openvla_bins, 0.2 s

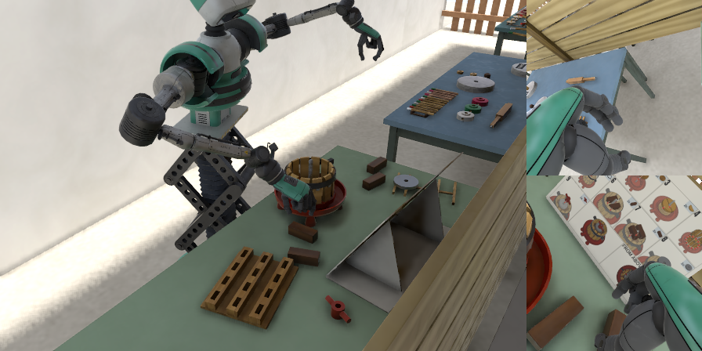R 111 107 1370, 13 83 54, 95 4 -30, 33, tips 15 14 124, 15 79 125, 6 44 74, -10 40 66, -21 39 60. L 420 -470 1815, 3 87 49, -100 1 4, 33, tips 14 -23 124, 24 -70 125, 6 -70 125, -10 -41 66, -22 -39 60. Base. Camera 1695, -3 -86 -52

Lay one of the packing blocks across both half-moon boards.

130 139 125 130 165 147 87 128 128 128 128 128 128 128 128 128 128 128 128 128 128 128 134 117 136 131 122 126 86 128 128 128 128 128 128 128 128 128 128 128 128 128 128 128 128 128 128
